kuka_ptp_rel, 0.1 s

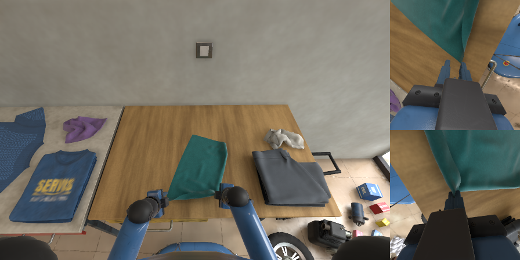R joints -18 -21 117 1 -74 -68, 370 -116 832, 35 13 -93, 94 -9 34, 4. L joints -16 -30 127 2 -67 -70, 345 135 869, 47 -16 -87, -88 -11 -45, 25. Torso joints 732. Base. Head 0 52. Camera 105 0 1652, 62 0 -78, 0 -100 0

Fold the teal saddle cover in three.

R: GRIP(0.0)
L: PTP_REL {A1 -0.39, A2 1.31, A3 -0.35, A4 0.53, A5 -1.59, A6 -0.17}
